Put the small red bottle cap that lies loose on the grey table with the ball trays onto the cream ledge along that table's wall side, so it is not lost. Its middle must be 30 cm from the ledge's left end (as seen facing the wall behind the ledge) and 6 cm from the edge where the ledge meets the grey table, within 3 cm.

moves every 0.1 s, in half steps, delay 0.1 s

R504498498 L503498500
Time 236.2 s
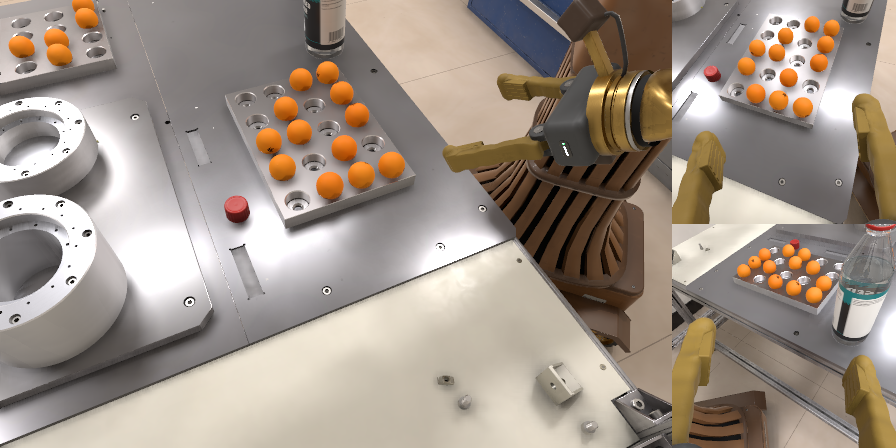C554 R547580477458543420425534558100e601486506 L540579346441558556559484579100e554490358

L493500499498498499500
L477502502497492497495
L454506506495486496500
L432508511494478495496
L406512514491472492500e482504601
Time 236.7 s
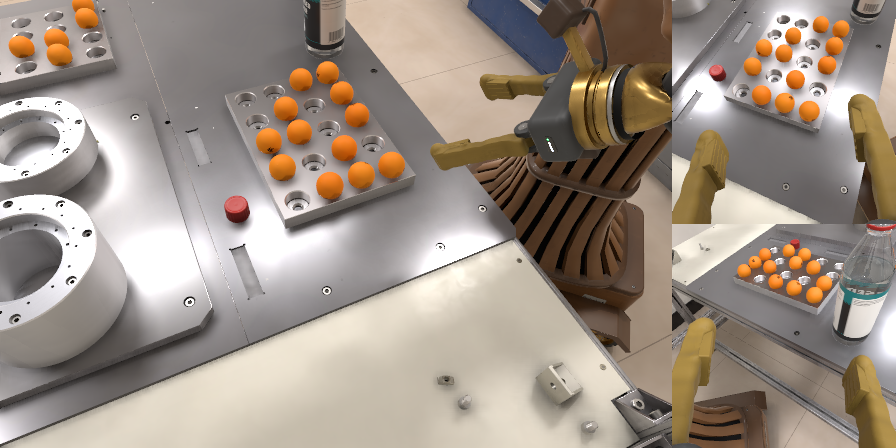C554 R547580477458543420426534558100e601486506 L533580347439561551553484583091e553489363

L388518517490466490495e480512617
L374524519489462488500e479522627
L367528521489460488496e481530626
L364532521488458490500e483540620
L367538521488458490495e482550611
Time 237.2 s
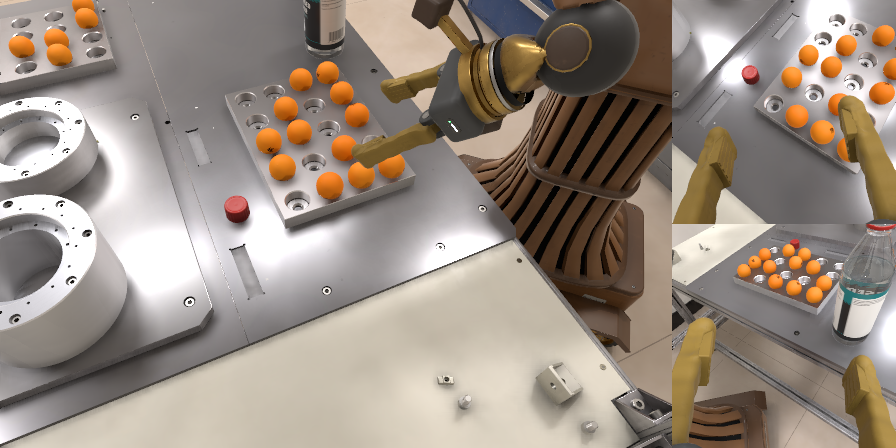C554 R547580477458543420426534558100e601486506 L508585351435569530530487595082e550492384

L368548520488458490500e478560600
L374556516488458490497e475570585
L385564515488460490500
L399568511489462491497
L418568506488466493500
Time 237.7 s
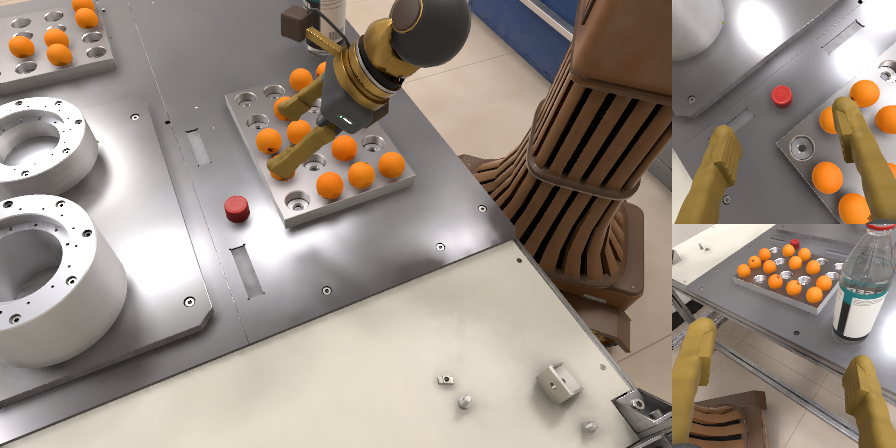C554 R547580477458543420426534558100e601486506 L483597354436576506502494600071e546503399

L436566502489470494500
L456560500491476495500
L471552497494482495500
L485536496497488497500
L494520498
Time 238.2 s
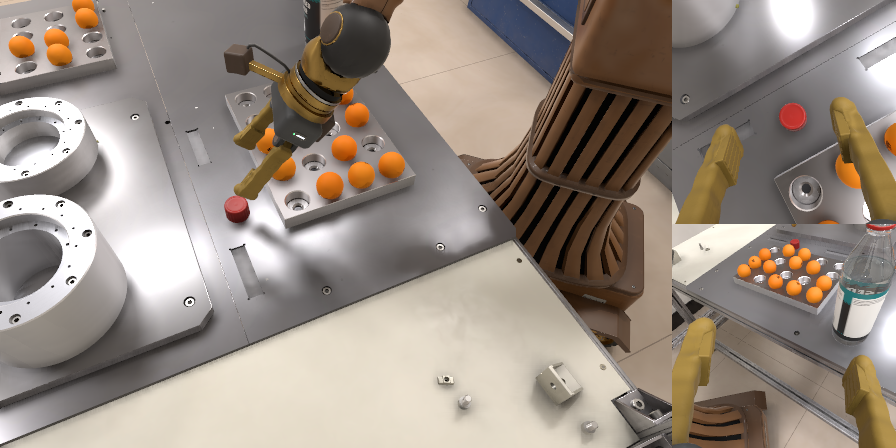C554 R547580477458543420426534558100e601486506 L473609354439579492486499599071e542513402

Le490526502
hold
hold
hold
L497516497498500499497
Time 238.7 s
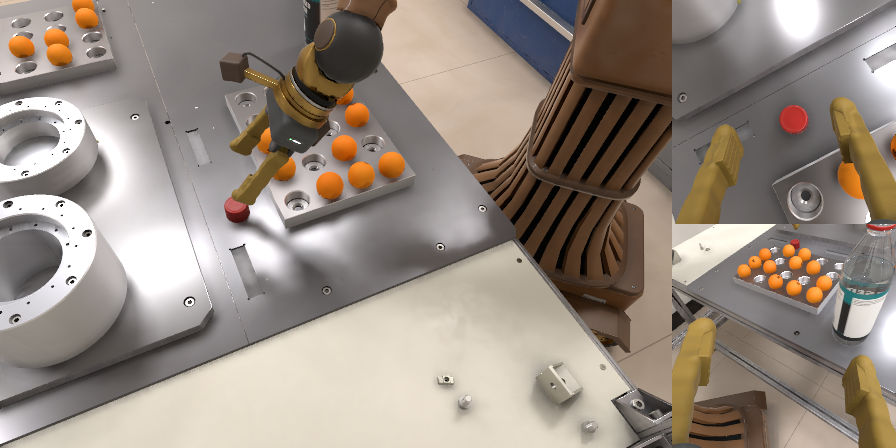C554 R547580477458543420426534558100e601486506 L472610354439579491484500599071e542515403

L488534498498500499495
L481556498
L476570498
L481572498
L487568500
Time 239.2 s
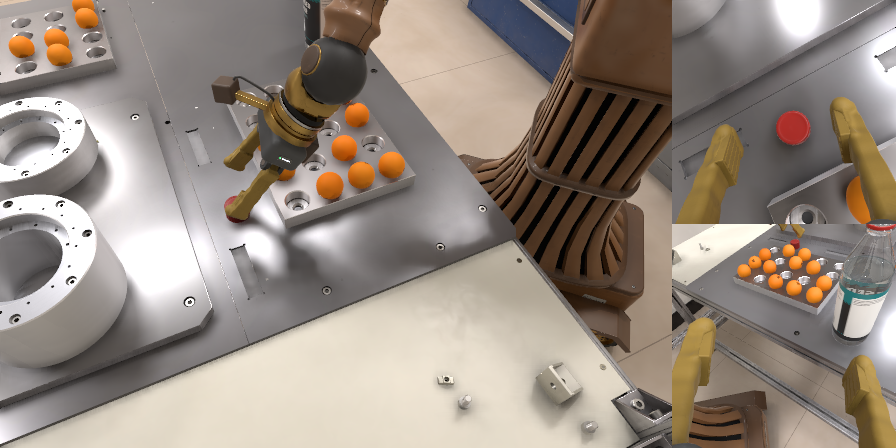C554 R547580477458543420426534558100e601486506 L468621354440579490484501599066e538524400

L496554499
L500538500
L503522500
hold
L504504501500500500497
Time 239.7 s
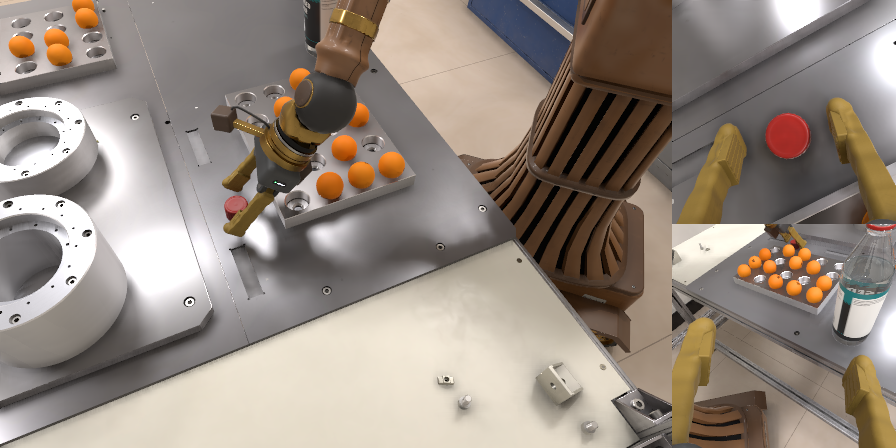C554 R547580477458543420426534558100e601486506 L467629353440579490484500599066e537531400

L504500501500500500465
hold
hold
hold
L506498499500500500496
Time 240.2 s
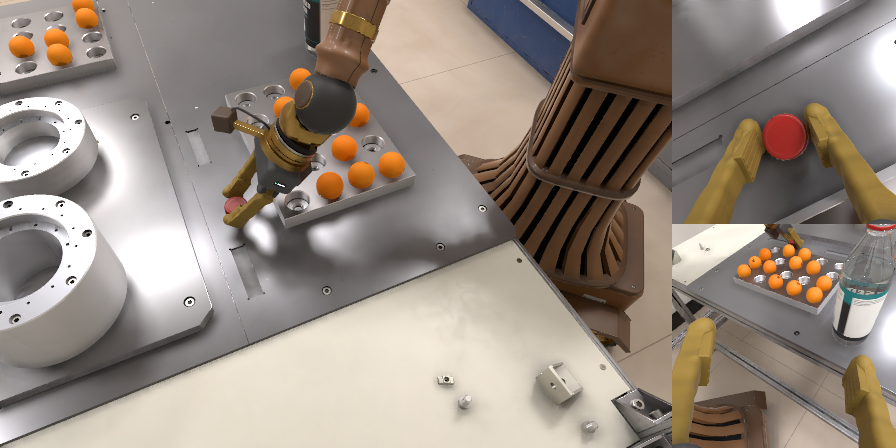C554 R547580477458543420426534558100e601486506 L467629354440579490484501599034e537531400

L506486499500500500496e498504496
L506472499e500494497
L507456498
L509446495
L512448489
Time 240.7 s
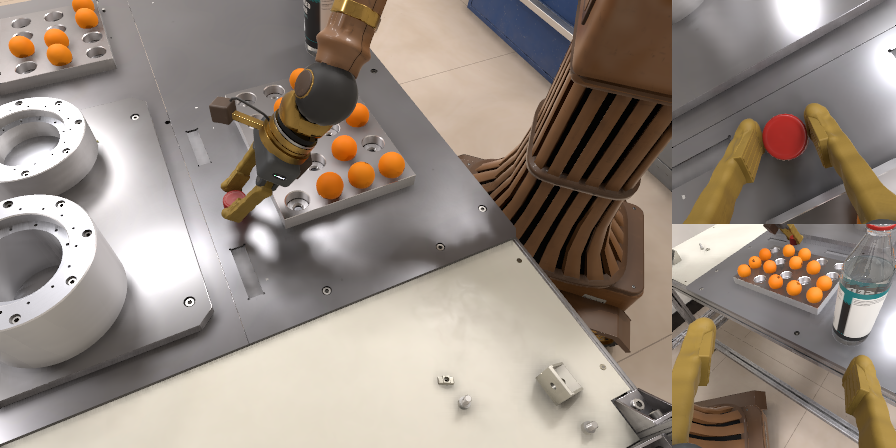C554 R547580477458543420426534558100e601486506 L467623353440579490484501599033e538526400

L513454487
L512470489
hold
hold
hold
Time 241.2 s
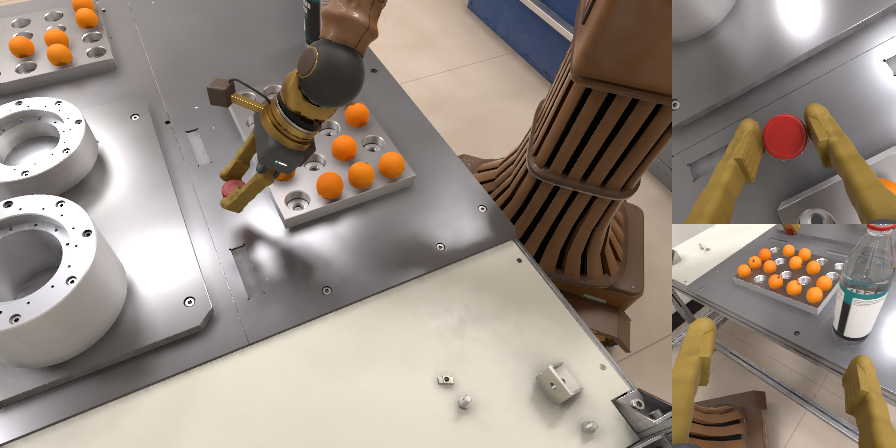C554 R547580477458543420426534558100e601486506 L468617351440579490484501599033e539521399

hold
hold
hold
L507498501
hold
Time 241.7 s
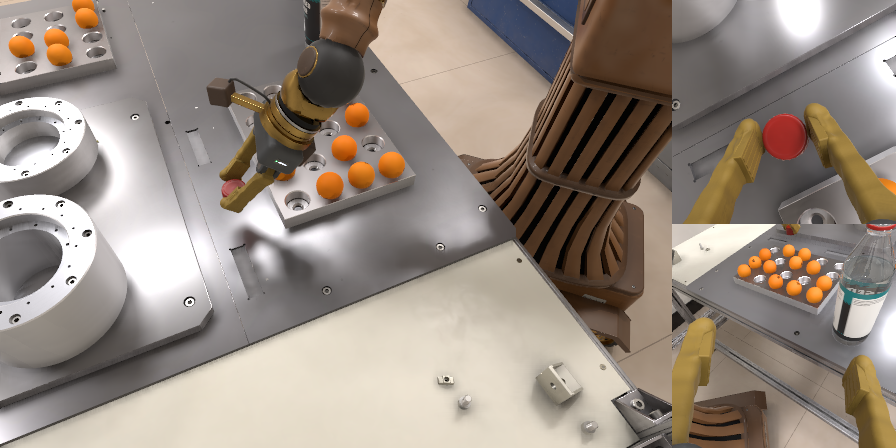C554 R547580477458543420426534558100e601486506 L468617351440579490484501599033e539520399

hold
hold
hold
L514500486500498500500
L524498470500494500500
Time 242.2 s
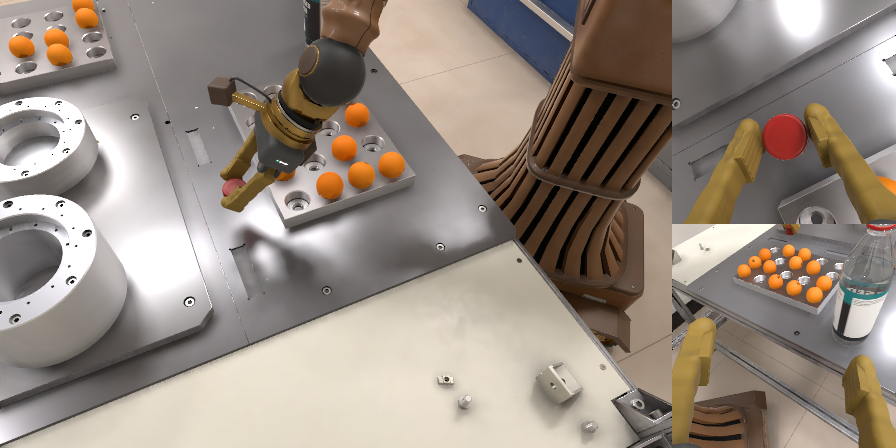C554 R547580477458543420426534558100e601486506 L469616351440579490484501599033e539520399

L540496447500488500500
L551494431500482500500e492506478
L563494412500476500500e490508471
L573496397500472500500e488510464
L581498388501470498500e487510456
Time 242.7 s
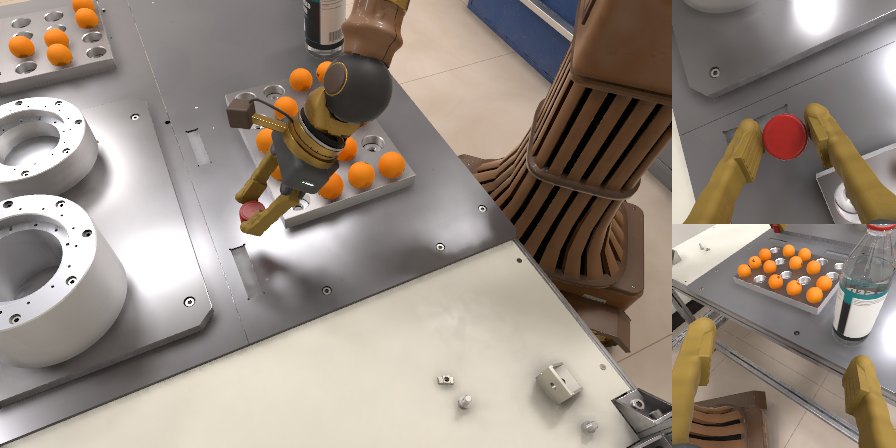C554 R547580477458543420426534558100e601486506 L478615337441579482471501596033e538520395

L584502383501470498500e485516449
L586506381500468500500
L584510380500468500500
L580518385500470500500
L576526394500472500500
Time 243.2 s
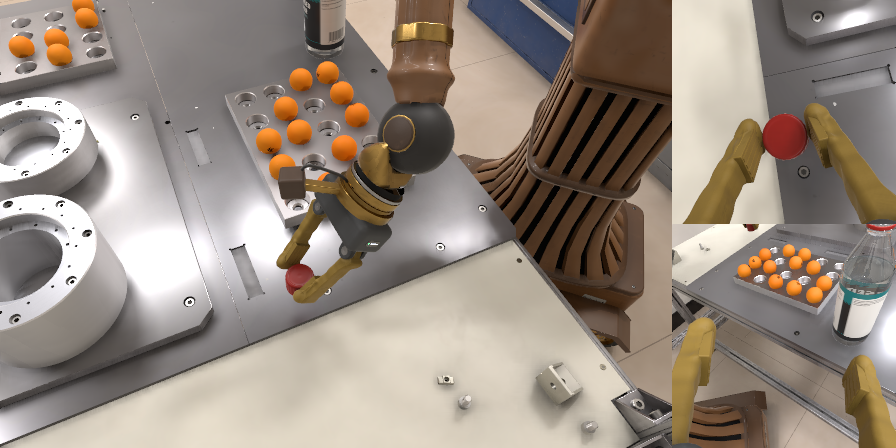C554 R547580477458543420426534558100e601486506 L494617313447579470451500587033e535522383

L566536409500478500500e487548446
L554544428500484500500e488558457
L537550451
L522552469
L513544484
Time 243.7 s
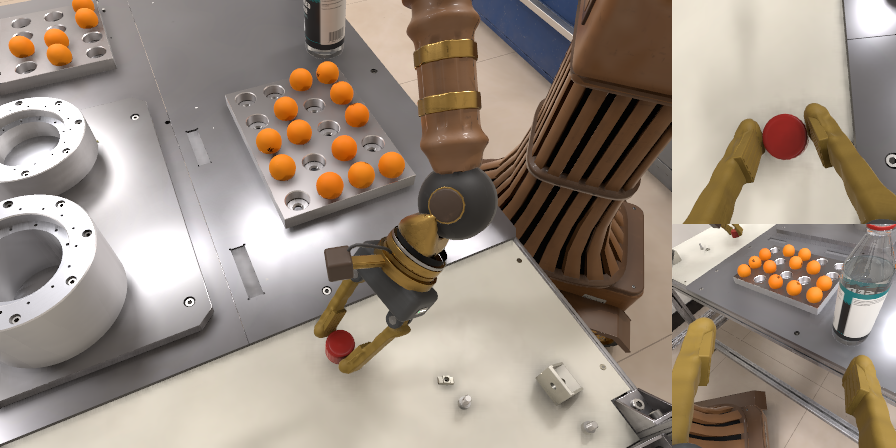C554 R547580477458543420426534558100e601486506 L504626299450579465442500582033e533531373

L507532495
L506520499
L503508500
hold
hold
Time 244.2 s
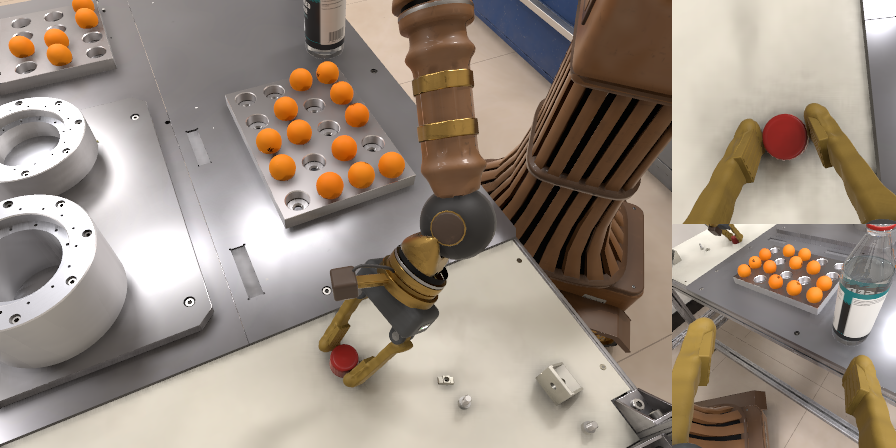C554 R547580477458543420426534558100e601486506 L505630298450579464442500582033e533535372

L503498500500500500500
hold
hold
hold
L502498501500500500521
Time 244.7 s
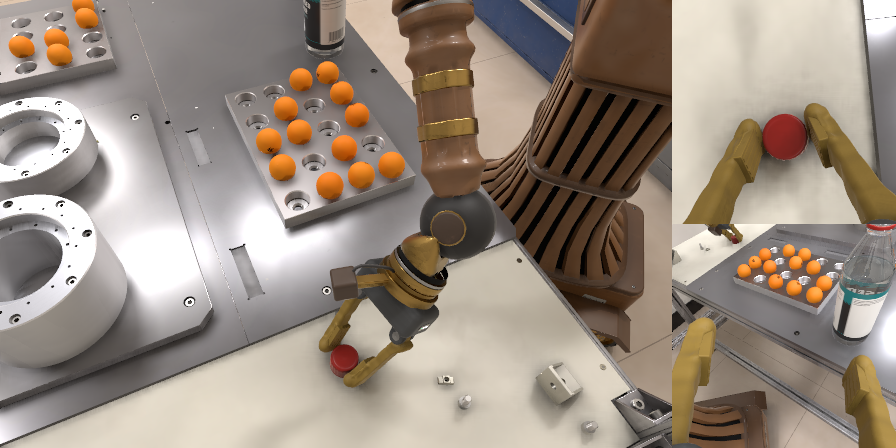C554 R547580477458543420426534558100e601486506 L505630298450579464442500582033e533535372

hold
hold
L503500500
hold
L504492501
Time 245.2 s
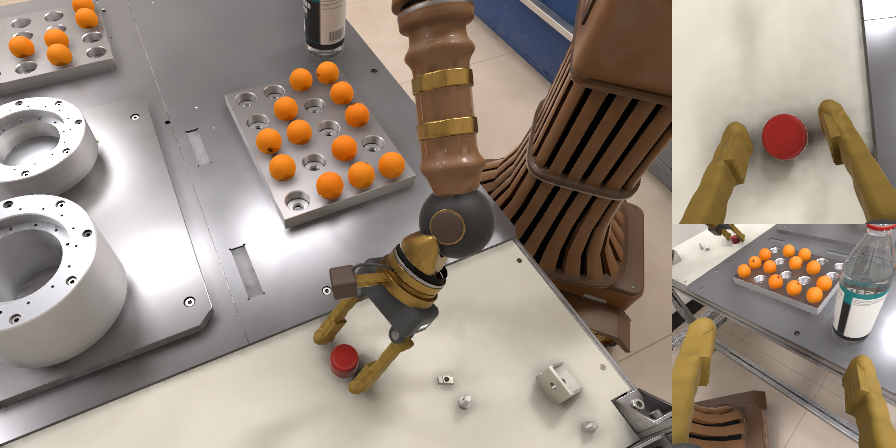C554 R547580477458543420426534558100e601486506 L505630298450579464442500582055e533535372

L506478502502500501504
L511460506
L517442508500500500508
L523426513500500500500
L529414518500500500506e515430533
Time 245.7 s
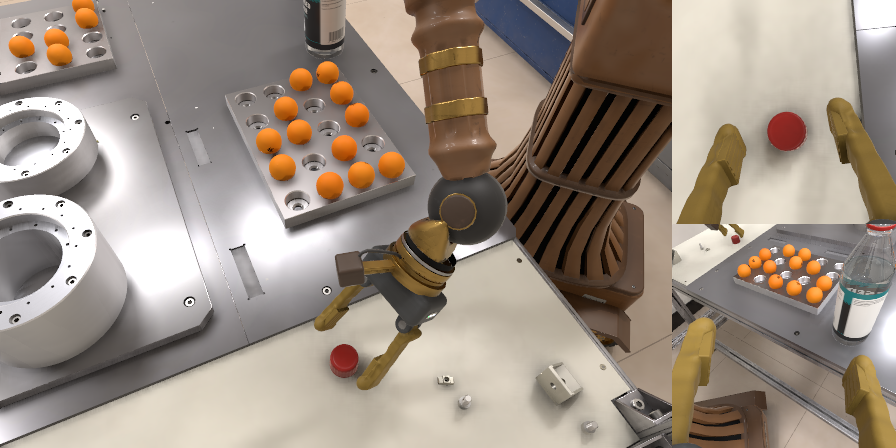C554 R547580477458543420426534558100e601486506 L507622300450579464442500582067e534527374

L532410521e518428538
L535414521500500500505e521432538
L533426519e521438538
L532436518e520448532
L526448516e519458528
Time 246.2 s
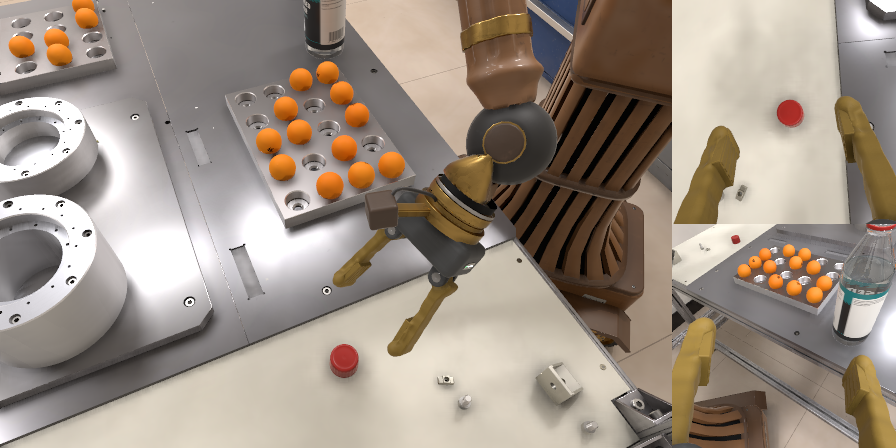C554 R547580477458543420426534558100e601486506 L513605304450579464442500582078e538513380

L521458512e515468525
L515474507e509482520
L510486503500498500503
hold
hold
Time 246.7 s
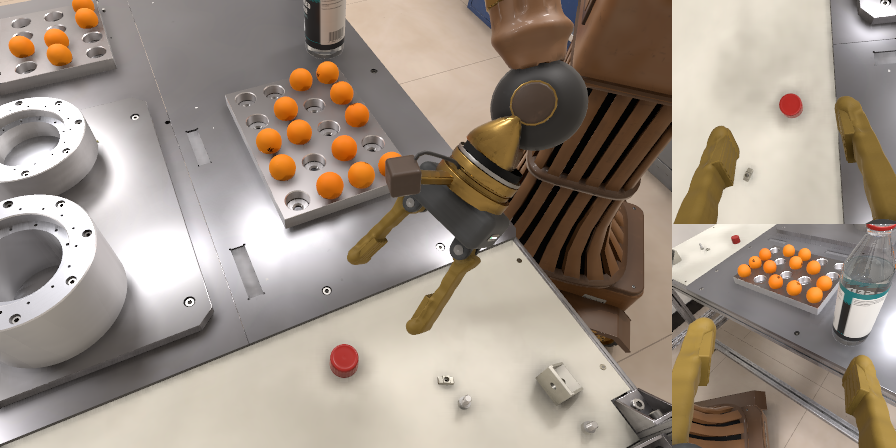C554 R547580477458543420426534558100e601486506 L515600306450579464442500581081e540508382

hold
hold
hold
hold
hold
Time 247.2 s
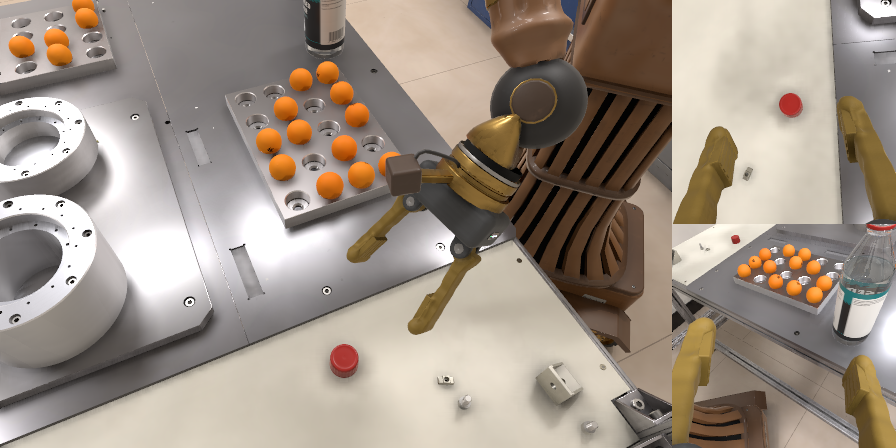C554 R547580477458543420426534558100e601486506 L515600306450579464442500581081e540508382

hold
hold
hold
hold
hold
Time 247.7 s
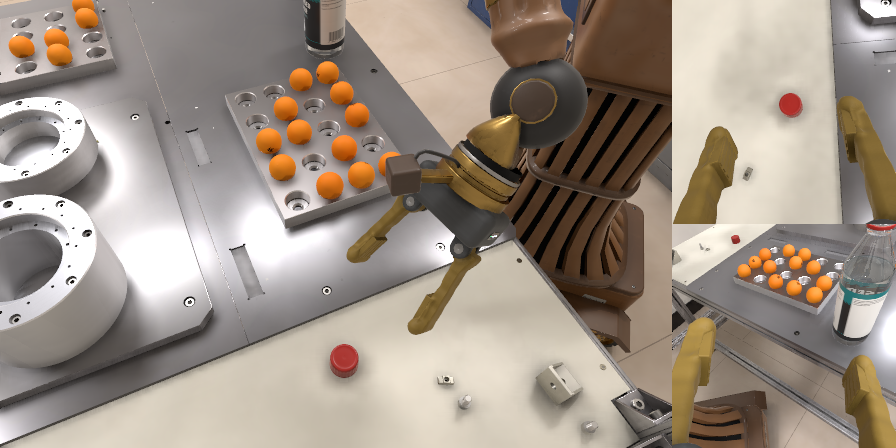C554 R547580477458543420426534558100e601486506 L515600306450579464442500581081e540508382

hold
hold
hold
hold
hold
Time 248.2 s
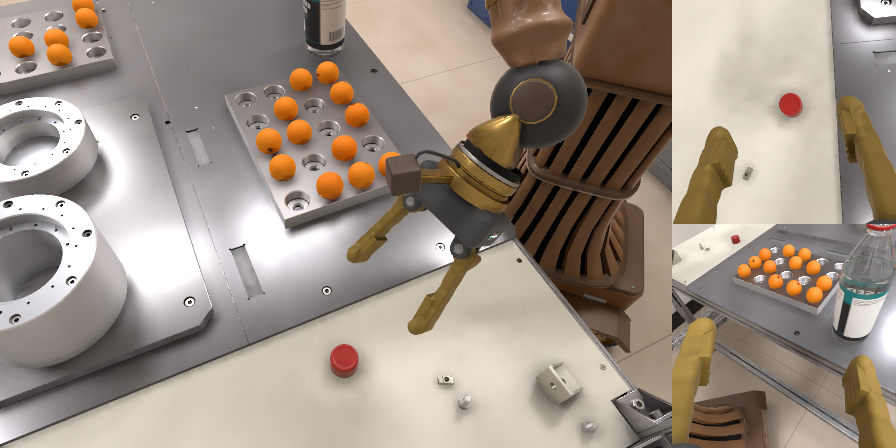C554 R547580477458543420426534558100e601486506 L515600306450579464442500581081e540508382

done
